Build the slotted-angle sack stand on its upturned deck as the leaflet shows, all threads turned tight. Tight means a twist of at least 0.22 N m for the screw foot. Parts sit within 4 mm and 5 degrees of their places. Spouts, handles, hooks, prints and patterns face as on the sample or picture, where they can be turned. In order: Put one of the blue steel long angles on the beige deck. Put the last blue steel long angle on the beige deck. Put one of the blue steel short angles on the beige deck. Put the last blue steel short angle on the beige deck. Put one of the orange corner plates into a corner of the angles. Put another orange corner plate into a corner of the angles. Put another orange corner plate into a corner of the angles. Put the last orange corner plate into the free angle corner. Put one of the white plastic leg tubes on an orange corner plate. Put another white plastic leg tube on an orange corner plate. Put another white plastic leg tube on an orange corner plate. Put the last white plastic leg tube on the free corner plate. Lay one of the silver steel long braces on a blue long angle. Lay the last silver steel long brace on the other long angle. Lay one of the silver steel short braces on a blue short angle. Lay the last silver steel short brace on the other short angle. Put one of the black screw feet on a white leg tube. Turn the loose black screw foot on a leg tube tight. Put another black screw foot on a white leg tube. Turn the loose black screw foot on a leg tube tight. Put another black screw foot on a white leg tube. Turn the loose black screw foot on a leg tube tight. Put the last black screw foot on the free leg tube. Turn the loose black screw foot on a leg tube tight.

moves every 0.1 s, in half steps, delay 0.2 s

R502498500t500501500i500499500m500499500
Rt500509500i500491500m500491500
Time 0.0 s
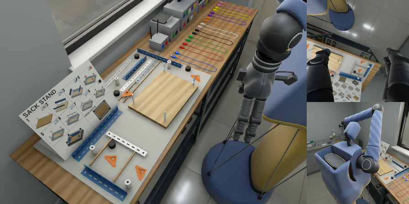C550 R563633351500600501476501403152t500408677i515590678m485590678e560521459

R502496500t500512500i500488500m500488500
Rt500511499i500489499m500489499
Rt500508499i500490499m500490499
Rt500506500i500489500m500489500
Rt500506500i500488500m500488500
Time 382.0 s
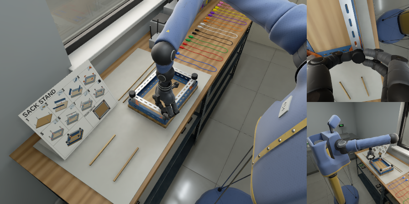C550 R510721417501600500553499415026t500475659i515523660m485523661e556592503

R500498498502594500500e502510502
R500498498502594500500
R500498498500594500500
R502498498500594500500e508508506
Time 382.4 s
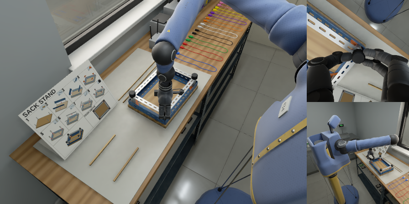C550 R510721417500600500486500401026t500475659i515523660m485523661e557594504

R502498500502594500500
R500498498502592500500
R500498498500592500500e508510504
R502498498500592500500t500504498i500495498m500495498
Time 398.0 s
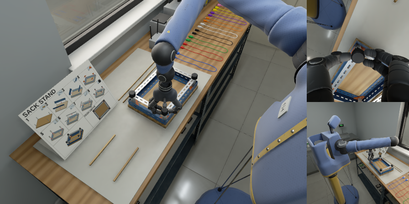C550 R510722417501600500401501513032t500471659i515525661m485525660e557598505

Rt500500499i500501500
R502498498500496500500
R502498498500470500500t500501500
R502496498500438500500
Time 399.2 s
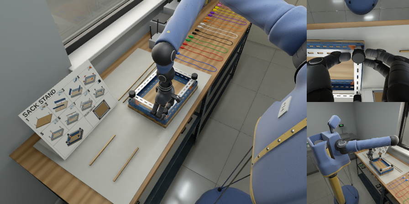C550 R510722417500600500445500416034t500471659i515528660m485527660e557596504

R500498496500406500500
R500498496500406500500e500492498
R500498496500406500500
R500496496500406500500
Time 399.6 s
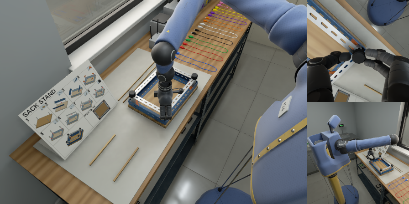C550 R510722417501600500514500401034t500471659i515528660m485527660e556594503

R500496496500406500500e502490502
R500498498500406500500
R500498496500406502500e502488500
R502498496500406500500
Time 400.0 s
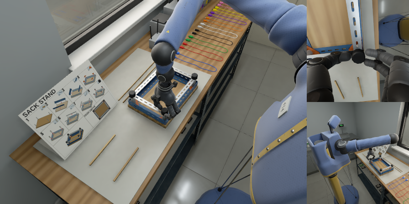C550 R509722417501600500569499428034t500471659i515528660m485527660e555591503

R500496498500406500500
R500498496500406500500
R502496496500406500500e502490500
R502496496500406500500
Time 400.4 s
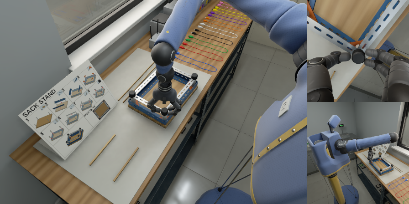C550 R509722417501600500600499491034t500471659i515528660m485527660e554589502

R502498496500406500500e502490500
R502498496500406500500
R500496496500406500500e502490500
R502498496500406500500
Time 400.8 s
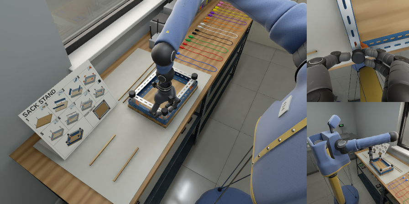C550 R509722417501600500575499566034t500471659i515528660m485527660e554586501

R502498496500406500500e502490500
R502498498500406500500
R502496498500408500500t500505500i500495500m500495500
R502496498500412500500e504490500
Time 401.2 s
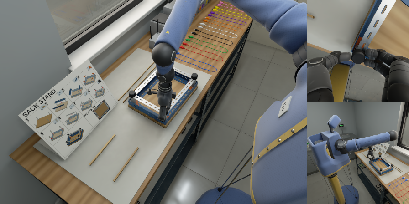C550 R510722416501600500513500599034t500471659i515528660m485527660e553584500

R502498498500434500500t500499500i500495500m500495500
R502498498500470500500t500498499i500495500m500495500
Rt500500499i500501500m500499500
R500498498500500500500t500508496i500495497m500495497
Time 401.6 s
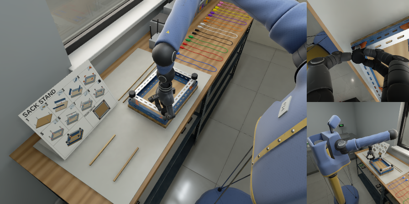C550 R510722416501600500453500588028t500473659i515523660m485523660e552582499

Rt500515493i500489495m500489494
Rt500520490i500485493m500485492
R500496496500518500500
R500496496500548500500t500519490i500484493m500484492
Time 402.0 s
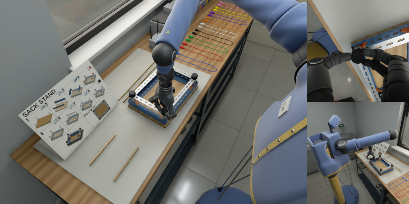C550 R510722417501600500450500587026t500473658i515522659m485522660e552582499

R500496496500574500500m500483492e508510508
R500496496498588500500
R500496496498594500500e512512509
R500498498500596500500
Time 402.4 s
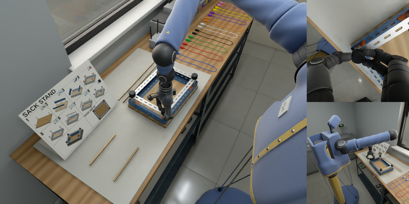C550 R510722417500600501481499598025t500474658i515522660m485522660e552583499

R498498498500596500500
R498498498498596500500e515516513
R498498498498596502500
R498498498498596502500
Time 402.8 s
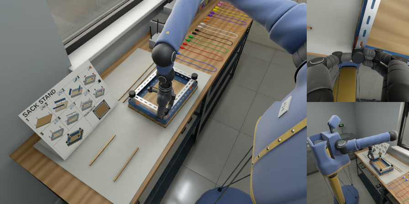C550 R510722417501600501550499587025t500475658i515522660m485522660e553585500

R498498498498596502500e515514513
R498498500500596502500
R498498500500596502500
R500498500500596502500e515514511
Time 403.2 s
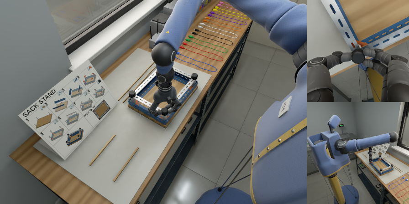C550 R510722417501600500595499531025t500475658i515522660m485522660e554588501

R500498500500596502500
R500498500500596502500
R500498500502592502500e511512511
R500498500502586502500
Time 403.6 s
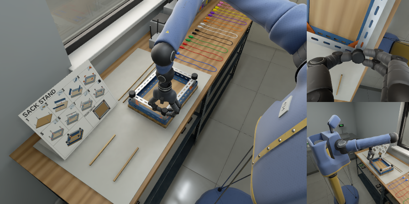C550 R510722417501600500592499460025t500475658i515522660m485522660e555590502

R500498500502570502500
R500498500502552502500e508506504
R500498500502542502500
R500498500502540502500
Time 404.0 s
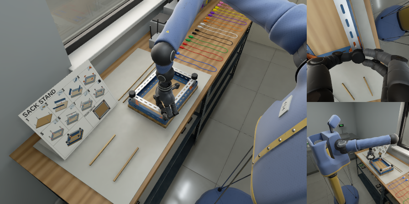C550 R510722417501600499550499414025t500475658i515522660m485522660e556593503

R500498500502540502500
R500498500502538500500e500498500
R500498500504538500500
R500498500504538500500
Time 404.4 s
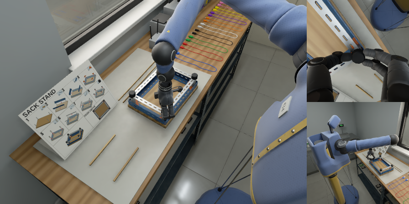C550 R510722417500600499521499402025t500475658i515522660m485522660e557594504

R502498500502540500500
R502498500502540500500
R502498500504538500500
R502498500504538500500
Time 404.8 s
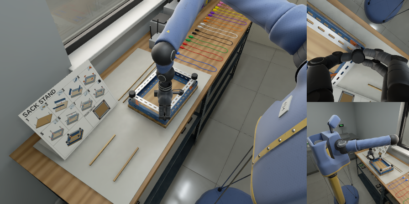C550 R510722417501600499491499400025t500475658i515522660m485522660e557594504

R502498500502540500500e502502500
R502498500502540500500
R502498500502538500500
R502498500504538500500
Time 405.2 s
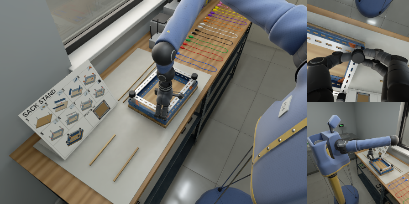C550 R510722417500600499466499406025t500475658i515522660m485522660e557595504

R502498500504540498500
R502498498502540498500e498502498
R502498500502540498500
R502498500502540498500
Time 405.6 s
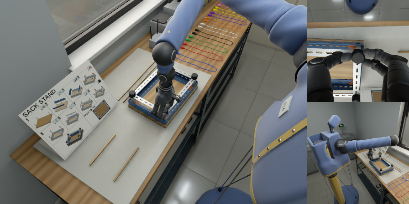C550 R510722417500600500437500423025t500475658i515522660m485522660e557597504

R502498500502538498500t500518491i500483491m500482490
R502498500502538500500
R502498498502540498500e498500500
R502498498502540498500
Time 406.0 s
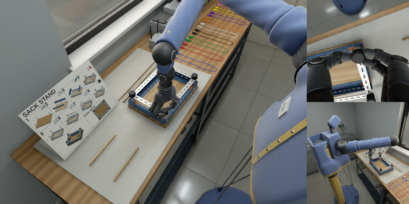C550 R510722417500600499417500445025t500475658i515522660m485522660e558597505

R502498498502532498500
R502498500502522498500
R502498500502516498500
R502498498502514498500
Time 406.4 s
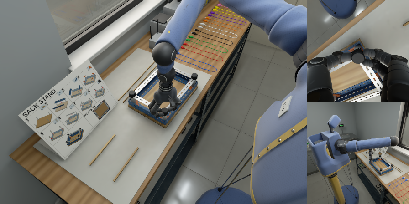C550 R510722417500600500405500469025t500475658i515522660m485522660e558598505

R502498498500514498500
R502498498500514498500
R502498498502514498500
R502498498502514498500
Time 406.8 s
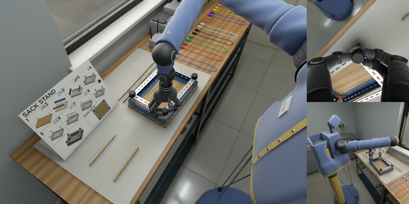C550 R510722417500600500402500479025t500475658i515522660m485522660e558598505

R502498498500516498500
R502498498500516498500e502500500
R502498498500496500500
hold
